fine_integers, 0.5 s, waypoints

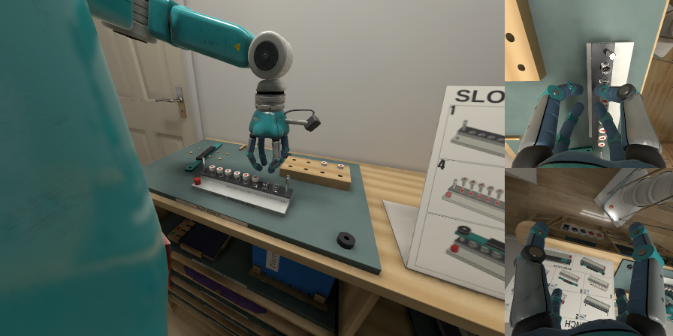R 382 -167 318, 0 0 -100, 0 100 0, 126, tips 0 -73 123, 72 0 123, 0 72 123, -72 0 123. L 363 347 94, 1 0 -100, -28 -96 0, 26, tips 0 20 123, 20 0 123, 0 -19 123, -19 0 123. Base. Head 55 28. Camera 128 75 275, 51 72 -47, 82 -57 0
38242,-16749,31774,-12,-31391,-45,12610,0,-7257,12321,7238,0,12328,0,7240,12327,-7239,0,12327,36252,34683,9449,-31075,4397,-189,2560,0,1982,12263,1969,0,12315,0,-1918,12270,-1938,0,12315,0,0,0,9597,4880

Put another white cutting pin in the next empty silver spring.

38336,-16756,31737,-14,-31380,-46,12610,0,-7253,12323,7235,0,12329,0,7235,12329,-7235,0,12329,55824,32328,8873,-31128,4129,-101,2550,0,1994,12263,1898,0,12315,0,-1852,12272,-1949,0,12311,-5,7,4,9576,4877
